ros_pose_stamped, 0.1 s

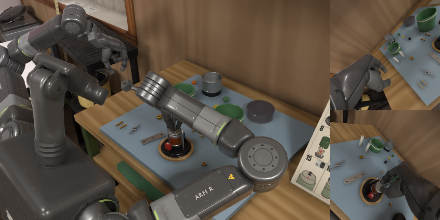R 436 2 116, 1 1 -100, 96 28 2, 6, tips 14 36 125, 23 56 125, 6 57 125, -10 40 66, -21 39 59. L 447 292 195, 0 0 -100, -98 21 0, 11, tips 15 -28 124, 15 -65 125, 6 -44 74, -10 -40 66, -22 -39 59. Base. Camera -84 -587 745, 52 62 -59, 74 -67 -6
right_pose: {position: {x: 0.4355, y: 0.0023, z: 0.1162}, orientation: {x: 0.601, y: 0.799, z: 0.009, w: 0.003}}
right_gripper: {position: 0.0060}
right_thumb: {thumb_x: 0.0141, thumb_y: 0.0357, thumb_z: 0.1245}
right_index: {index_x: 0.0235, index_y: 0.0561, index_z: 0.1254}
right_middle: {middle_x: 0.0057, middle_y: 0.0574, middle_z: 0.1250}
right_ring: {ring_x: -0.0100, ring_y: 0.0403, ring_z: 0.0662}
right_little: {little_x: -0.0214, little_y: 0.0391, little_z: 0.0595}
left_pose: {position: {x: 0.4471, y: 0.2917, z: 0.1948}, orientation: {x: 0.629, y: -0.777, z: 0.000, w: 0.002}}
left_gripper: {position: 0.0111}
left_thumb: {thumb_x: 0.0154, thumb_y: -0.0284, thumb_z: 0.1241}
left_index: {index_x: 0.0153, index_y: -0.0654, index_z: 0.1254}
left_middle: {middle_x: 0.0064, middle_y: -0.0436, middle_z: 0.0744}
left_ring: {ring_x: -0.0098, ring_y: -0.0403, ring_z: 0.0662}
left_little: {little_x: -0.0216, little_y: -0.0393, little_z: 0.0592}
base: {forward: 0.0000, left: 0.0000, turn_left: 0.000}

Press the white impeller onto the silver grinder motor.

right_pose: {position: {x: 0.4342, y: 0.0017, z: 0.1011}, orientation: {x: 0.600, y: 0.800, z: 0.001, w: 0.001}}
right_gripper: {position: 0.0059}
right_thumb: {thumb_x: 0.0148, thumb_y: 0.0367, thumb_z: 0.1245}
right_index: {index_x: 0.0238, index_y: 0.0573, index_z: 0.1255}
right_middle: {middle_x: 0.0067, middle_y: 0.0573, middle_z: 0.1250}
right_ring: {ring_x: -0.0102, ring_y: 0.0400, ring_z: 0.0665}
right_little: {little_x: -0.0211, little_y: 0.0390, little_z: 0.0598}
left_pose: {position: {x: 0.4474, y: 0.2917, z: 0.1950}, orientation: {x: 0.629, y: -0.777, z: 0.000, w: 0.002}}
left_gripper: {position: 0.0107}
left_thumb: {thumb_x: 0.0154, thumb_y: -0.0277, thumb_z: 0.1241}
left_index: {index_x: 0.0150, index_y: -0.0657, index_z: 0.1253}
left_middle: {middle_x: 0.0063, middle_y: -0.0437, middle_z: 0.0746}
left_ring: {ring_x: -0.0098, ring_y: -0.0400, ring_z: 0.0659}
left_little: {little_x: -0.0214, little_y: -0.0393, little_z: 0.0592}
base: {forward: 0.0002, left: -0.0001, turn_left: 0.000}
